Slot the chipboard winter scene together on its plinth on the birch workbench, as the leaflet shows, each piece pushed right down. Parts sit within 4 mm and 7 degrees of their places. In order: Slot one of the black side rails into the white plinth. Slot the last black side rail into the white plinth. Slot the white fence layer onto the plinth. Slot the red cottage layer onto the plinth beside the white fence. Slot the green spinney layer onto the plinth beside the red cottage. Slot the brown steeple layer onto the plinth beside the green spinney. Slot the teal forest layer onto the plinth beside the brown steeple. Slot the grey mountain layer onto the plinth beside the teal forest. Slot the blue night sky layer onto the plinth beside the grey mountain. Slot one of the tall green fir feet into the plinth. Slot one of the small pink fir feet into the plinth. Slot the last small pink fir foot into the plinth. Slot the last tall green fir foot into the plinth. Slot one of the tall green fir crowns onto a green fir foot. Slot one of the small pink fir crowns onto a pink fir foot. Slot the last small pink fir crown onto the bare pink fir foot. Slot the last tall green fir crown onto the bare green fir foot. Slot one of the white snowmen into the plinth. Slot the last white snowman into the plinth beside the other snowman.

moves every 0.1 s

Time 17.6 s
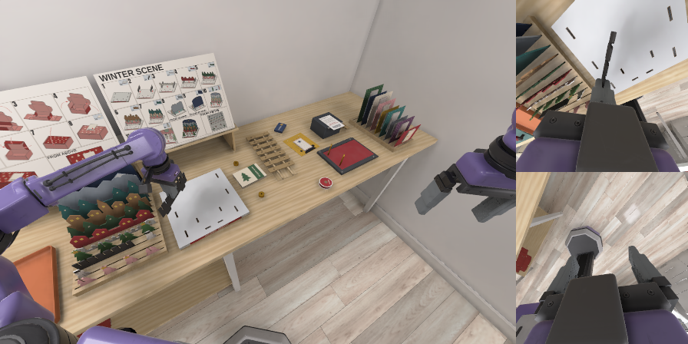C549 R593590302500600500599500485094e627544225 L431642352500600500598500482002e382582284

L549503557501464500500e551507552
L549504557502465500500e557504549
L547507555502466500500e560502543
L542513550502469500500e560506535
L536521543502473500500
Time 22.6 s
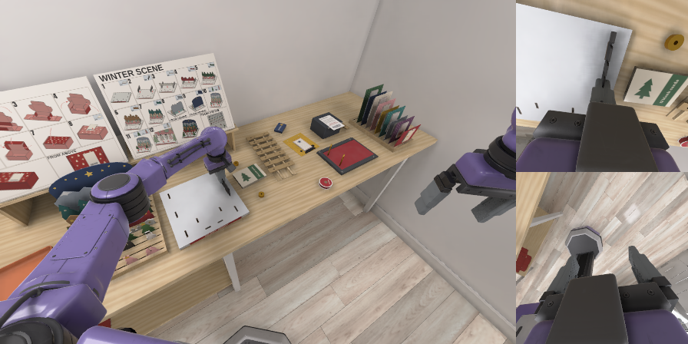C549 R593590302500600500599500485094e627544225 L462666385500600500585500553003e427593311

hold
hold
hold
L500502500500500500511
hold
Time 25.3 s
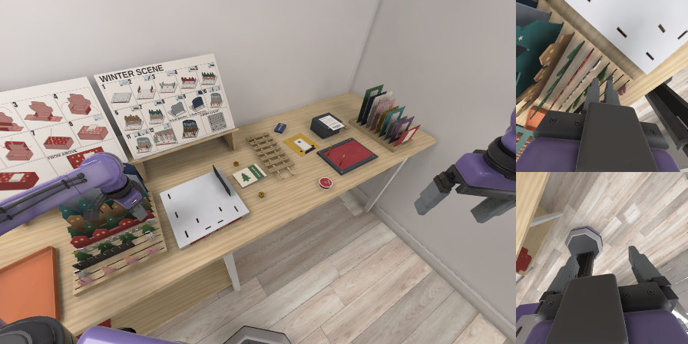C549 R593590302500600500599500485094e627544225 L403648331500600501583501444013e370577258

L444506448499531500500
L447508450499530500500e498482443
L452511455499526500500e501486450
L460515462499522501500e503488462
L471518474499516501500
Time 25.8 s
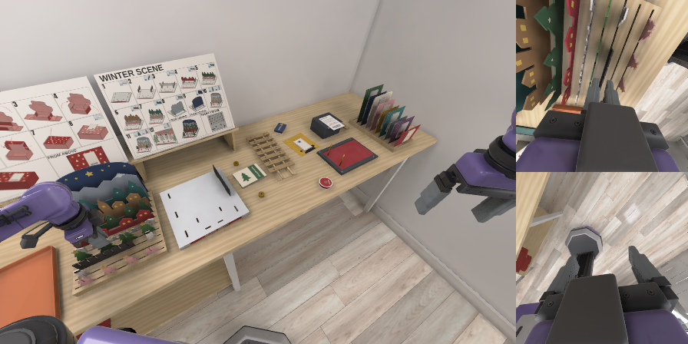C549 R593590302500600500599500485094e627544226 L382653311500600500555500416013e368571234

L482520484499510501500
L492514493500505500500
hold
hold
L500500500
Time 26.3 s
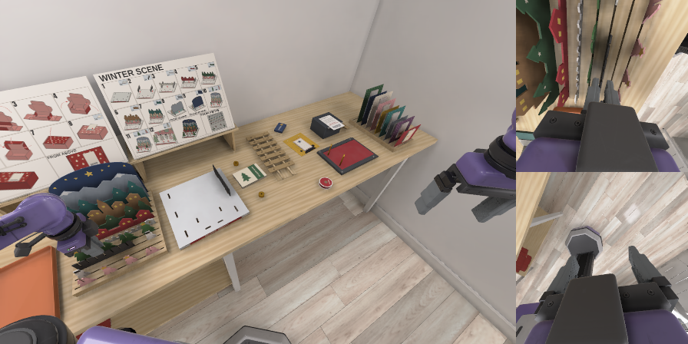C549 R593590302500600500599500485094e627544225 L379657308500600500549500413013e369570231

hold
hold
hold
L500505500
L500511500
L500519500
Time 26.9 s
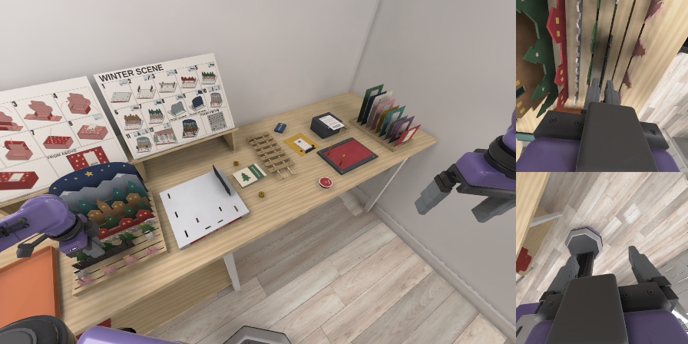C549 R593590302500600500599500485094e627544225 L379659308500600500549500413013e368570232

L500523500
L500521500
L500516499500500501500
L500509499
hold
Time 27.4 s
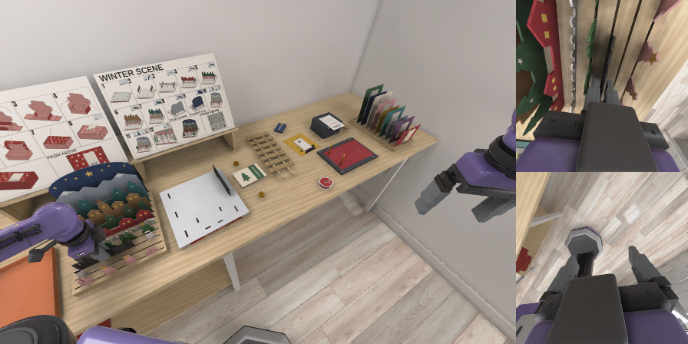C549 R593590302500600500599500485094e627544225 L379667308500600500549500413013e368572235

hold
hold
L500500500500500500487
hold
hold
hold
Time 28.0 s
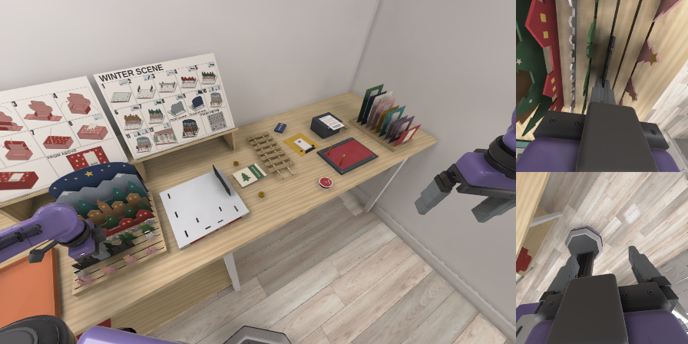C549 R593590302500600500599500485094e627544225 L379667308499600500549500413002e368572235

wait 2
L500489500
L500478501
L501461502500499500500
L503452503500497500500
L508448510500490500500
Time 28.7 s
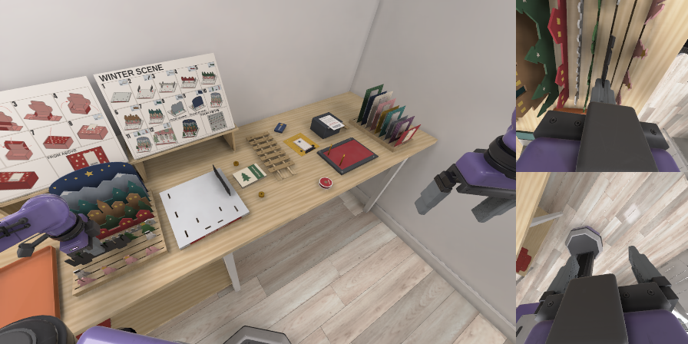C549 R593590302500600500599500485094e627544225 L380656309499600500550501414002e369570231

L513453517499483500500
L520464526499476499500
L524475532499471499500
L527485536500468499500
L528492538500466500500
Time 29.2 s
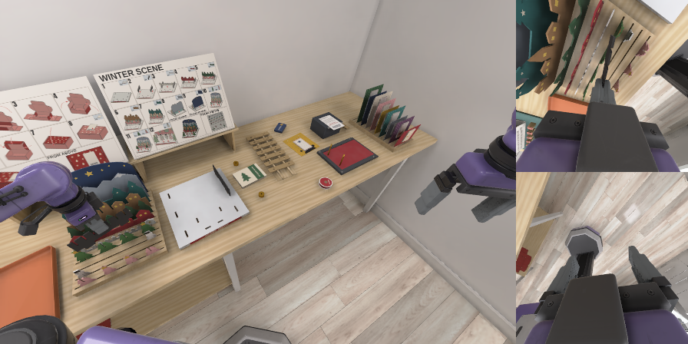C549 R593590302500600500599500485094e627544225 L387641319500600499577500436002e368571239

L529497539500465500500
L529500539500464500500
L529501538500464500500
L529501538501465500500
L529502538501465500500
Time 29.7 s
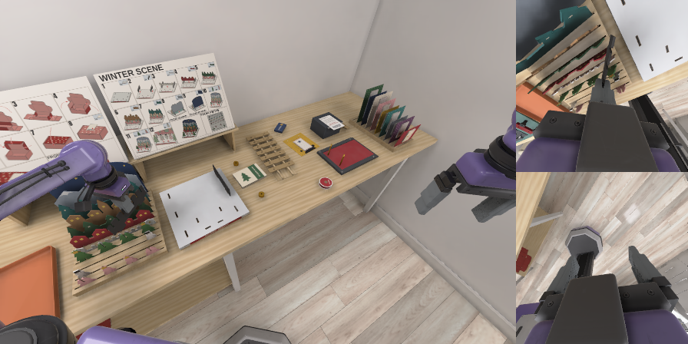C549 R593590302500600500599500485094e627544225 L400640336500600499599500483002e370577259

L529503538501465500500
L528507537500465500500
L527512536500466500500
L524519533500469500500e519516534
L521525529501473501500e519516530
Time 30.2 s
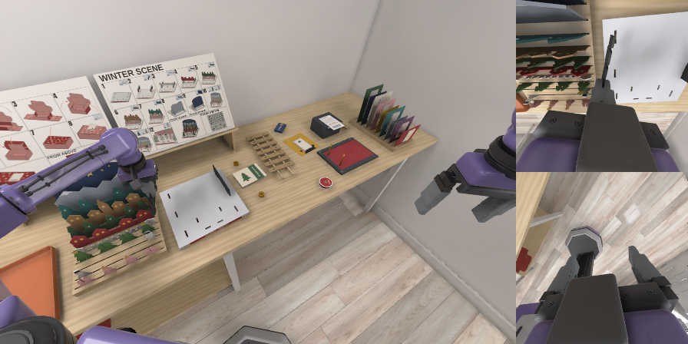C549 R593590302500600500599500485094e627544225 L410643351500600499596500529002e377582276

L516536522501480500500
L512542516501485500500
L506541509501492500500
L502533504
L499520500
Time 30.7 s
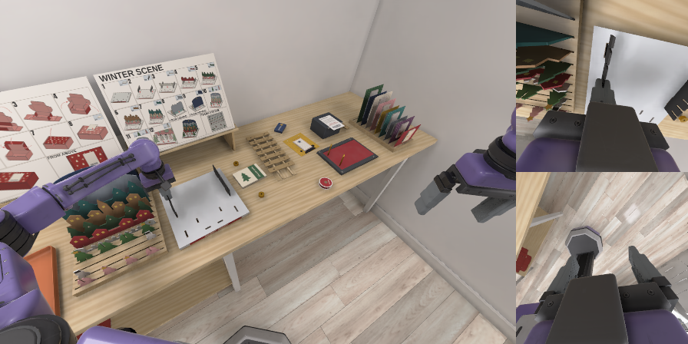C549 R593590302500600500599500485094e627544225 L416660359500600499585500553002e383589284

L500509499501500500500
hold
hold
hold
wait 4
L499501499
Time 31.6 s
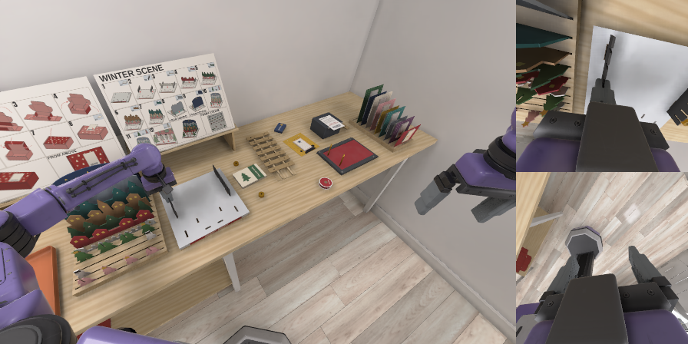C549 R593590302500600500599500485094e627544225 L416662359500600500585500553002e383589284

L499503499
L499504499
hold
L501502500
L501501501
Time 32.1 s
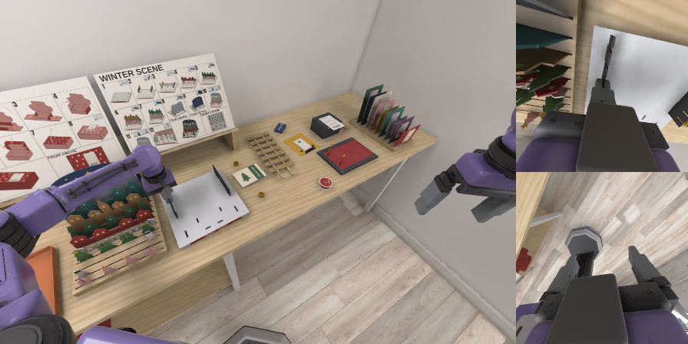C549 R593590302500600500599500485094e627544225 L416663359500600500585500553002e383589284

L502501501
hold
L500500500
L499500499
L498500499500500500500
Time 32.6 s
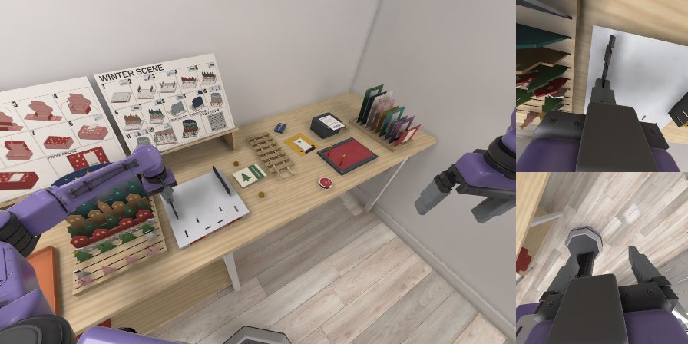C549 R593590302500600500599500485094e627544225 L416664359500600500585500553002e383589284

L497501498
L498502499
L499503499
L500505500
L500507500
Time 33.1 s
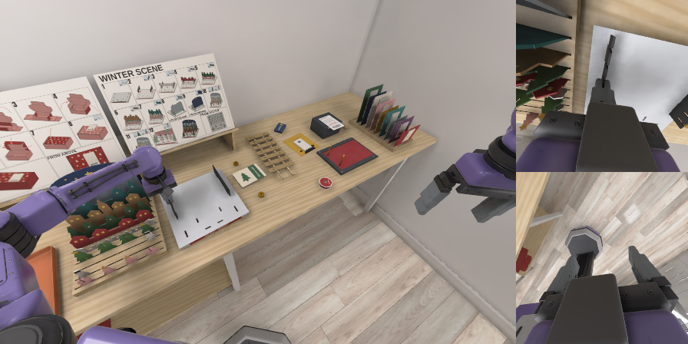C549 R593590302500600500599500485094e627544225 L416665358500600499585500553002e383590284

L500508500
L500507500
hold
L500502500
hold
hold
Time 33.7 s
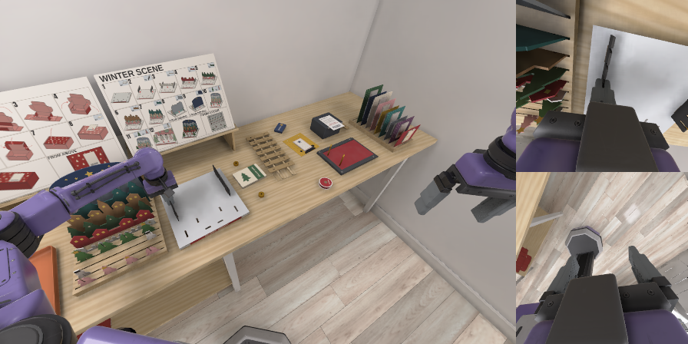C549 R593590302500600500599500485094e627544226 L416667359500600499585500553002e383590285

L500502500500500500511
hold
L500502500
hold
hold
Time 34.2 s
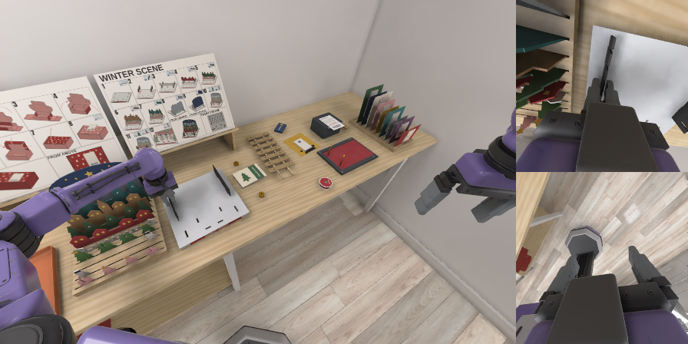C549 R593590302500600500599500485094e627544225 L416667358500600499585500553013e383590285

hold
hold
L500489500
L500476500e496496496
L498459499500502500500
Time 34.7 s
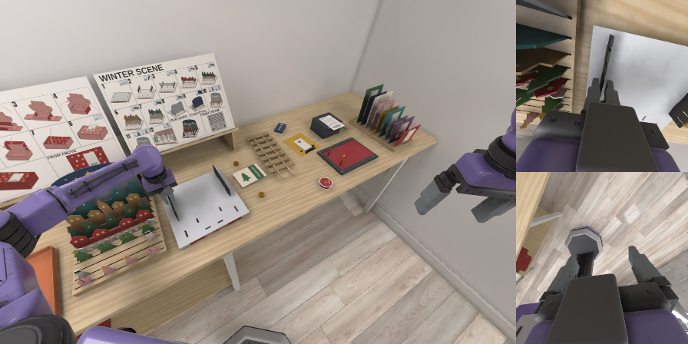C549 R593590302500600500599500485094e627544225 L416664358500600500585500553013e383589284

L496450496500505500500
L490450491500512500500
L484457485500520500500
L478471480499527500500
L475481477499531500500
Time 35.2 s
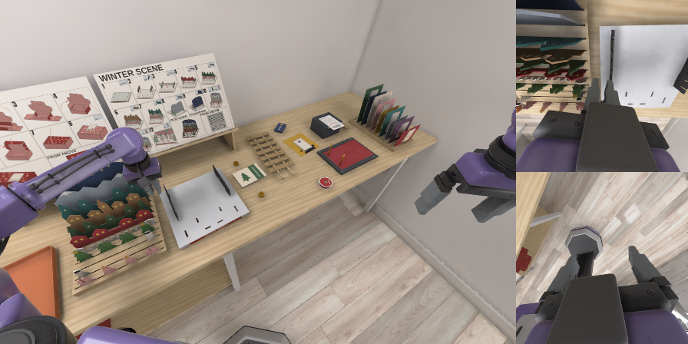C549 R593590302500600500599500485094e627544225 L412645354500600500594500535013e377583278

L473490474499534500500
L472495473500536500500
L472500473500537500500
L471503473499537500500
L471505473499536500500
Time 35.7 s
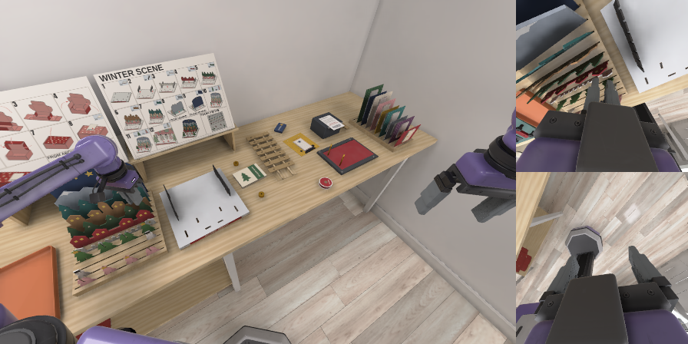C549 R593590302500600500599500485094e627544225 L399643342500600500597500477013e371579265

L471506473499536500500
L472509473500536500500
L472511474500536500500
L474513475500534500500e497490474
L476516477500531500500e497490477
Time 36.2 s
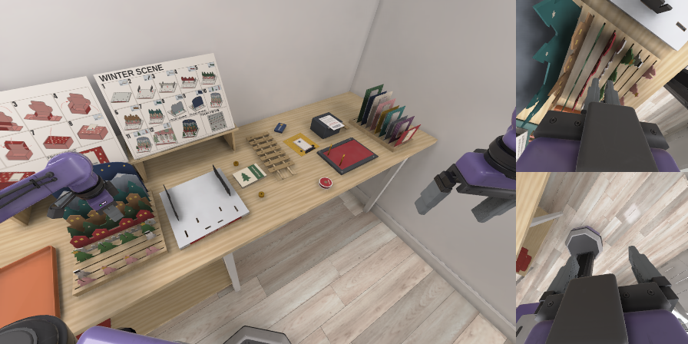C549 R593590302500600500599500485094e627544225 L387647331500600500573500431013e368575252

L479522480500528500500e498492482
L481529482500524500500e499495488
L486531487500517500500
L491528492500510500500
L496518497500505500500
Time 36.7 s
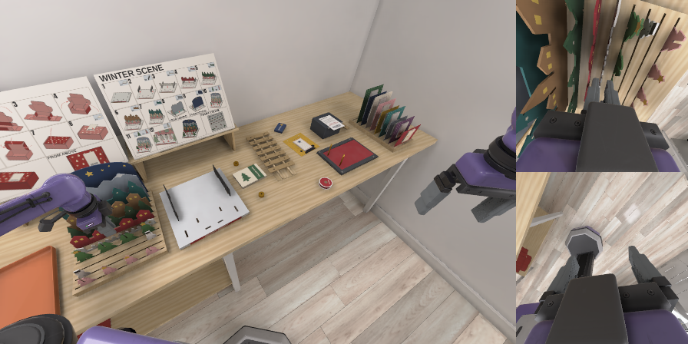C549 R593590302500600500599500485094e627544225 L380659324500600500550500414013e368573247

L499509499
hold
hold
hold
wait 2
L500505500
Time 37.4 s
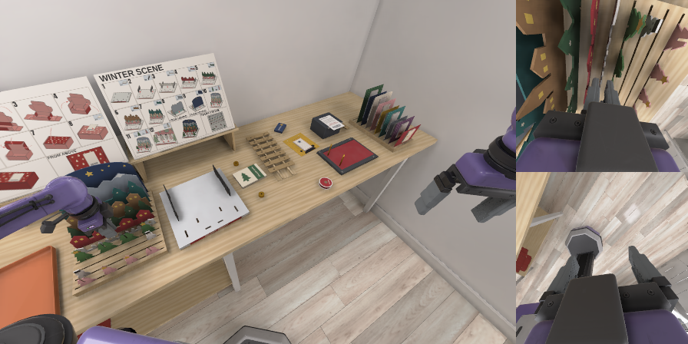C549 R593590302500600500599500485094e627544225 L380660324500600500549500413013e368574248

L501512500
L501520500
L500523501
L500522500
L500517500
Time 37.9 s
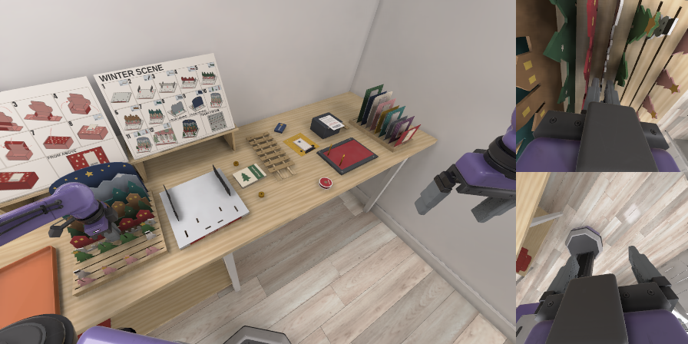C549 R593590302500600500599500485094e627544225 L380668324500600500549500413013e368575250

L500510500
hold
L500501500
hold
L500500500500500500487
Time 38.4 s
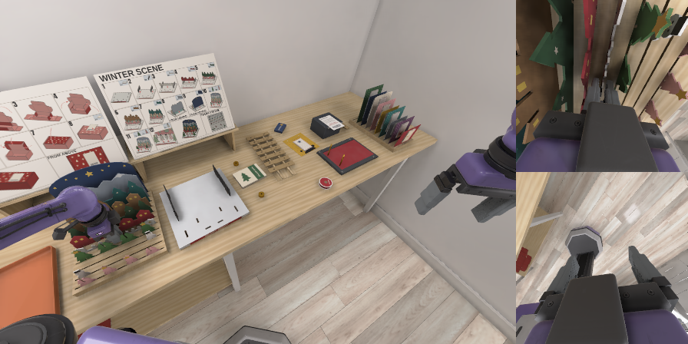C549 R593590302500600500599500485094e627544225 L380671324500600500549500413013e368576251

hold
hold
hold
hold
hold
L500489500
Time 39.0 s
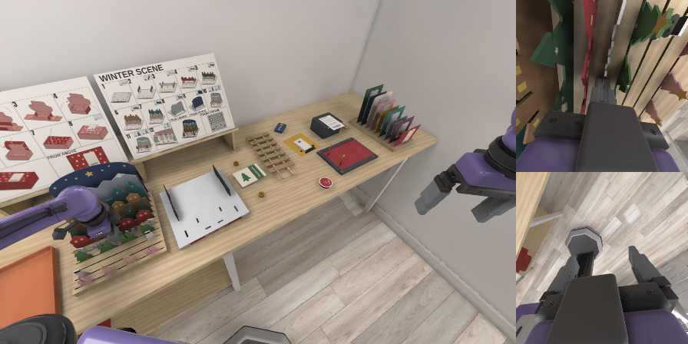C549 R593590302500600500599500485094e627544225 L380671324500600500549500413003e368576251

L500476499
L501459499
L505450499500499500500
L518450506
L532459514
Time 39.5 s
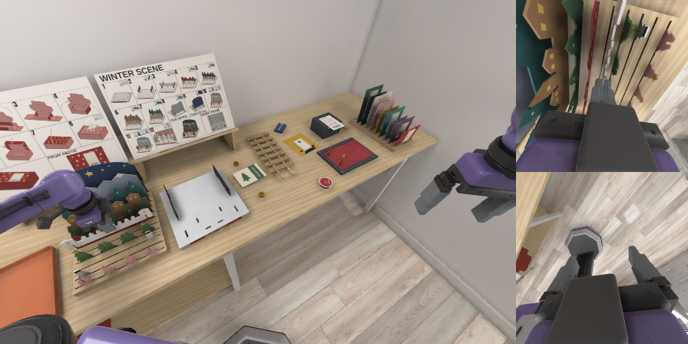C549 R593590302500600500599500485094e627544226 L383653325500600501550501413003e368573246

L549473525
L561484533499499500500
L569493538
L571497540
L571499539501499500500e523522559
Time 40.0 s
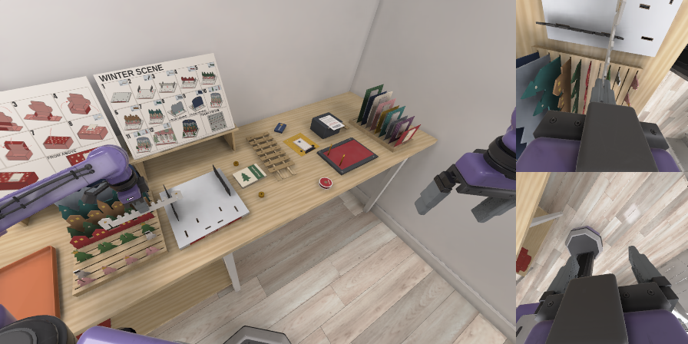C549 R593590302500600500599500485094e627544225 L410647340500600499551499414003e371579264

L571500539501499500500e528521558
L571501538501498500500e534520557
L569503537e539519554
L562508532
L553513526
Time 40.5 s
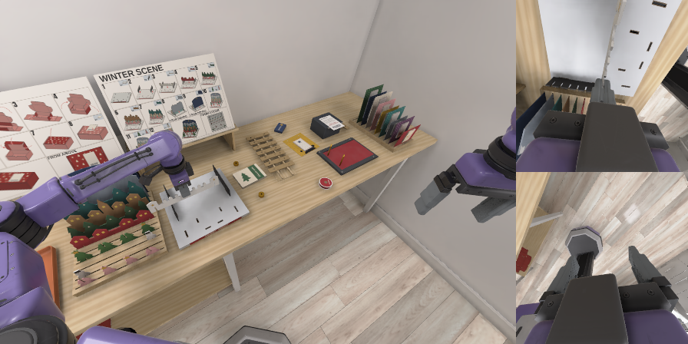C549 R593590302500600500599500485094e627544225 L439649355499600499553500415003e386588288

L538519516501499499500
L524520508
L510515502
hold
hold
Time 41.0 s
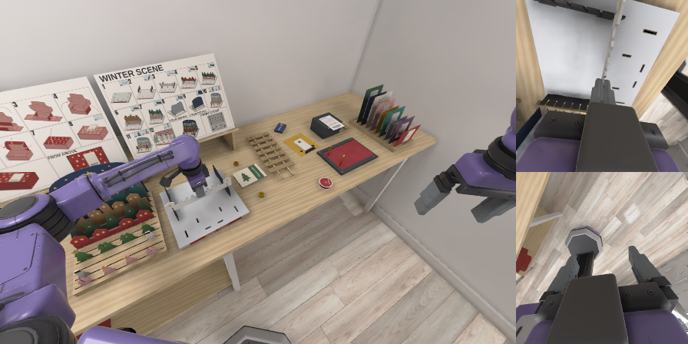C549 R593590302500600500599500485094e627544225 L447655359500600500553500415003e393591295

hold
hold
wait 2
L500502500
L500503500
L500509500499500501500
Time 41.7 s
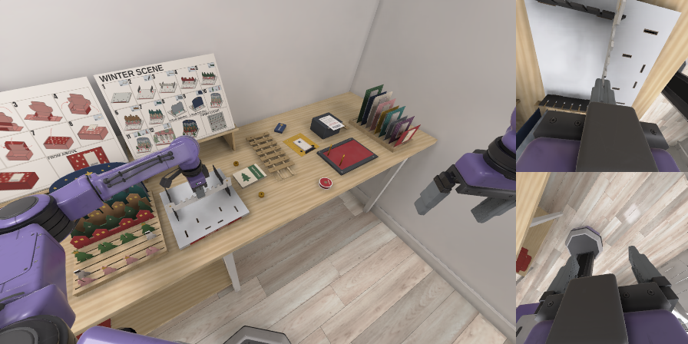C549 R593590302500600500599500485094e627544225 L447656359500600500553500415003e393591295

L500513500
L500517500
L500518500
L500518500e502510499
L500519499
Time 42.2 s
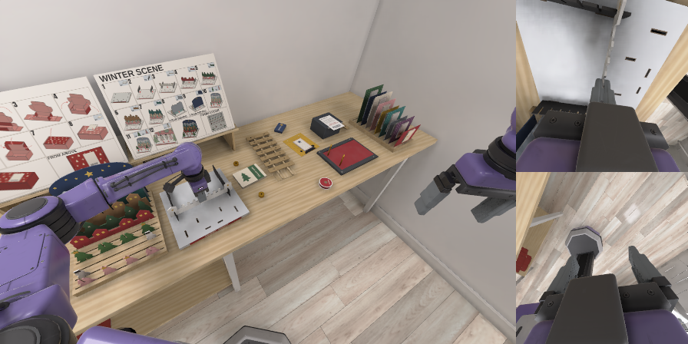C549 R593590302500600500599500485094e627544225 L447663359500600499553499415003e395593296

L500518499
L500515500501500500500
L500510500
hold
hold
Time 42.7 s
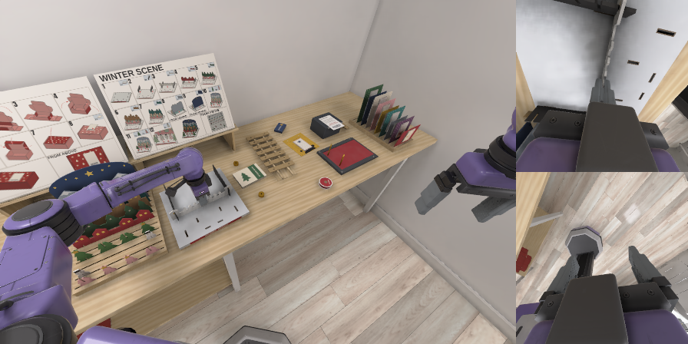C549 R593590302500600500599500485094e627544226 L447667359499600500553501415003e395596296

hold
hold
hold
L500503500500500500511
hold
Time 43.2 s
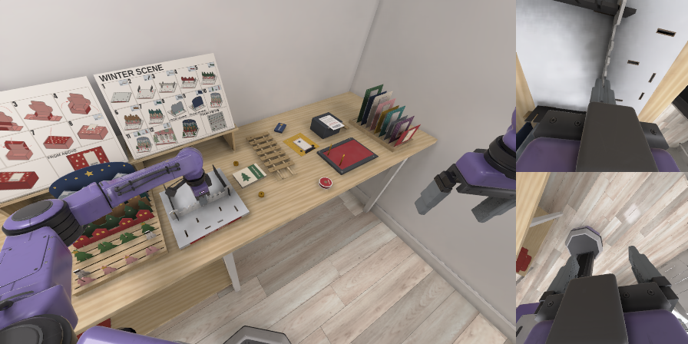C549 R593590302500600500599500485094e627544226 L447667359499600500553500415003e395596296

hold
hold
hold
hold
hold
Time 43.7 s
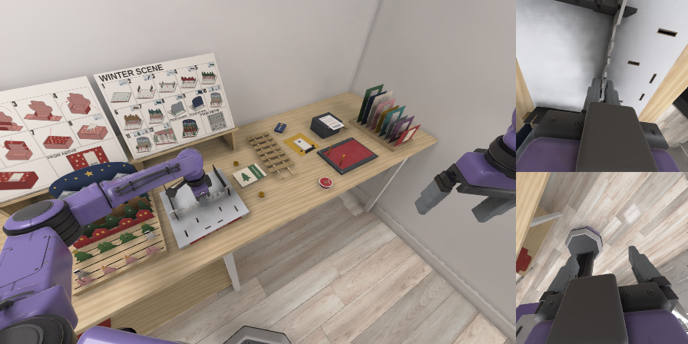C549 R593590302500600500599500485094e627544225 L447668359499600500553500415014e395596295

L500490500
L499479500
L497463499
L493454497e490484496
L483452493e483483489
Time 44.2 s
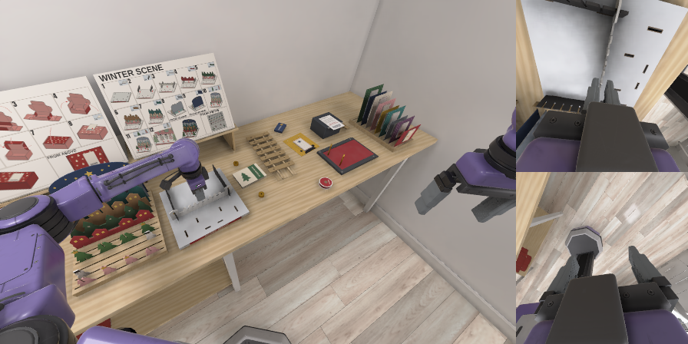C549 R593590302500600500599500485094e627544225 L446655358499600500553501415014e393592295

L471458488499501500500e477485481
L454470481
L442481476
L434491472499501500500
L431498471
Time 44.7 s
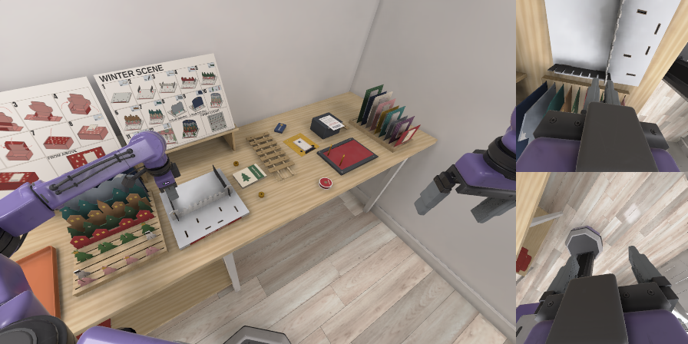C549 R593590302500600500599500485094e627544225 L425645349500600500552500415014e380585282

L429502470
L429503471500501500500
L429503470
L430503471500501500500
L430503471499501500500
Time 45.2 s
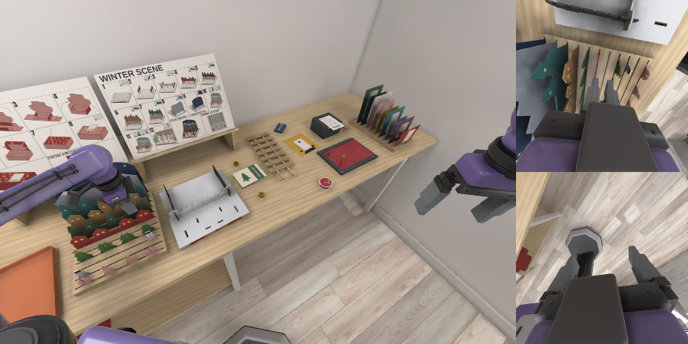C549 R593590302500600500599500485094e627544225 L395646336500600500551500414014e370578260

L432504471
L438505474500501500500
L446507477
L459508483e499492482
L472509488e500494491
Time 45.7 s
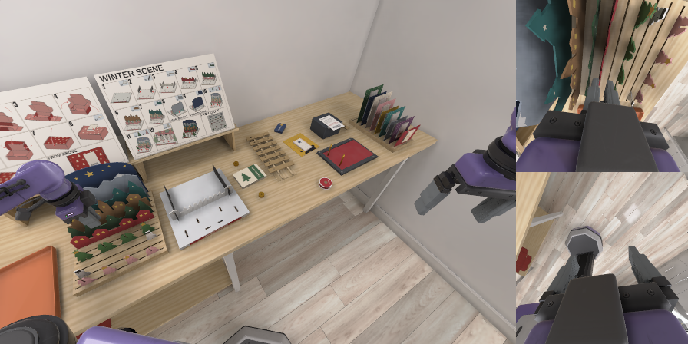C549 R593590302500600500599500485094e627544225 L371649326500600500550500413014e368573246

L485507494
hold
hold
hold
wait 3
L501508500500501500500
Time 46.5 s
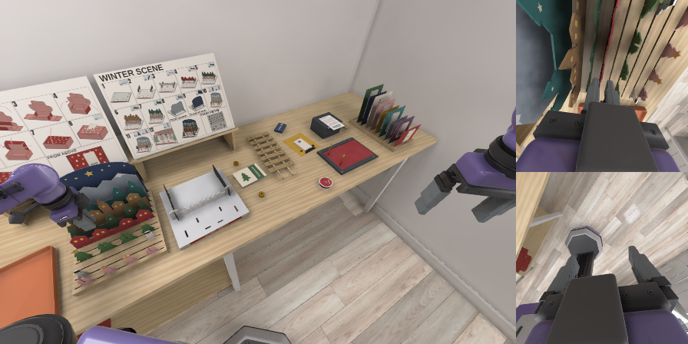C549 R593590302500600500599500485094e627544225 L368650325500600500550500413014e368572245

L501516500
L500525499
L500528499
L500526500
L500521500
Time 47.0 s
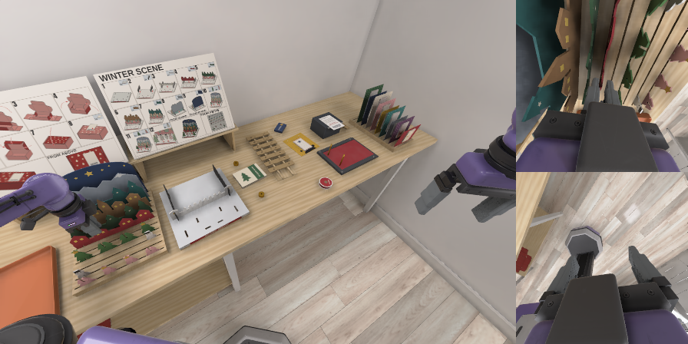C549 R593590302500600500599500485094e627544225 L368660325500600500549500413014e368573247

L500512500
hold
L500501500
hold
L500500500500500500487
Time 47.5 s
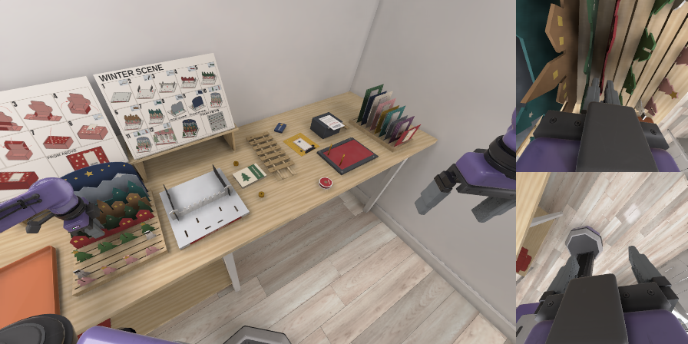C549 R593590302500600500599500485094e627544225 L368663325500600500549500413014e368574248

hold
hold
hold
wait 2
L500489500
L501476500
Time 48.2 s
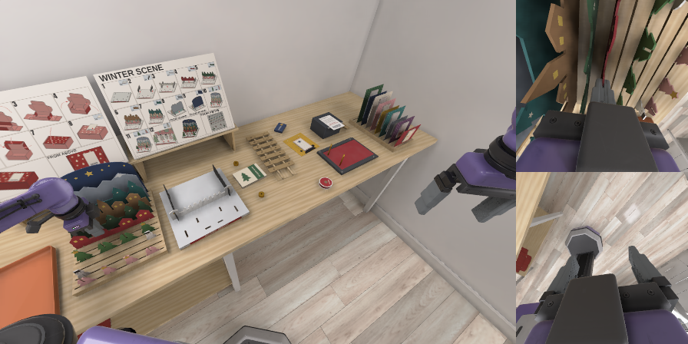C549 R593590302500600500599500485094e627544225 L368662325500600500549500413002e368574248

L502459499
L506450499
L517451505
L532459514
L550472524499499500500
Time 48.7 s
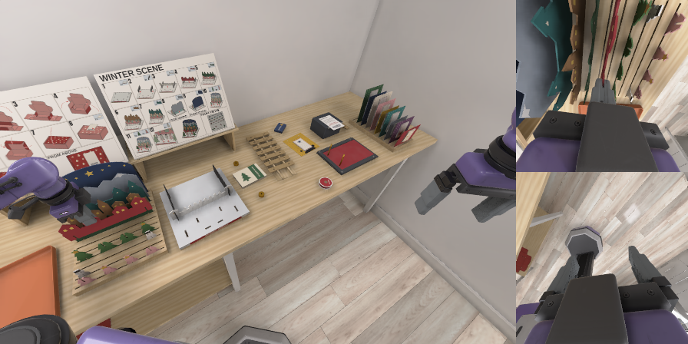C549 R593590302500600500599500485094e627544226 L373644327500600501549500413002e368572245

L562484532
L569493536500498500500
L572498538
L572499538
L572500537500499500500
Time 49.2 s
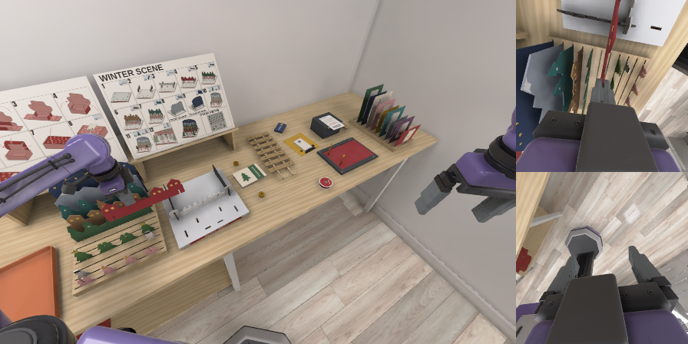C549 R593590302500600500599500485094e627544225 L401639342500600500551500414002e371578264

L571501537e527521556
L569503535500498500500
L563508530
L554513524
L538518515
